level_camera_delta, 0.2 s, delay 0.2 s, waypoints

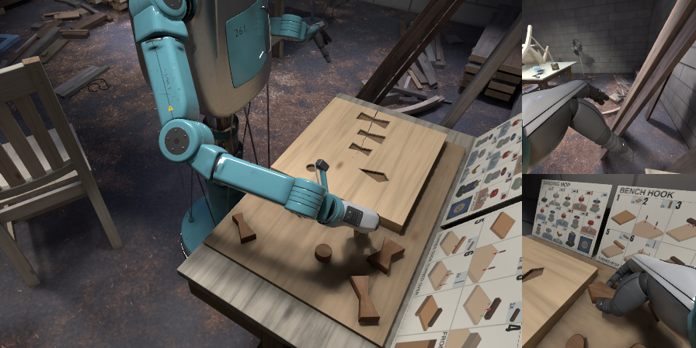R 230 710 558, 25 83 51, 90 0 -44, 14, tips 15 26 124, 15 66 125, 6 45 63. L 236 648 1284, 64 77 3, -11 12 -99, 96, tips 15 12 123, 21 -106 124, 4 -106 125. Base. Camera 793, 0 70 71, 100 1 0

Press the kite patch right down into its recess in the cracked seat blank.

R503491510500510501486t501513497i502487496m500500500 L500500500 B500500500
